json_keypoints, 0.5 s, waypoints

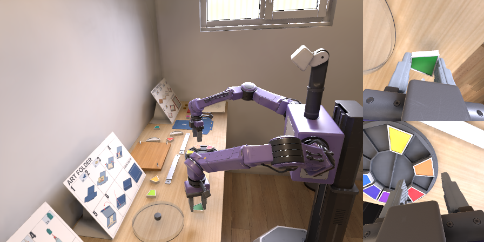R 615 -199 91, 0 0 -100, 54 -84 0, 60. L 517 355 65, 0 0 -100, -92 -40 0, 42. Base. Camera 357 1144 816, 23 -88 -41, -97 -23 -6
{"right": {"points": [614.8, -198.8, 211.5, 593.6, -165.3, 91.4, 636.8, -232.0, 91.5]}, "left": {"points": [516.7, 355.2, 185.1, 488.8, 342.7, 65.1, 545.3, 367.1, 65.2]}, "base": [0.0, 0.0, 0.000]}

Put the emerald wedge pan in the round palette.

{"right": {"points": [614.5, -199.4, 211.5, 593.3, -165.8, 91.5, 636.6, -232.5, 91.5]}, "left": {"points": [500.4, 320.5, 222.0, 476.7, 310.1, 102.1, 524.0, 330.5, 102.0]}}
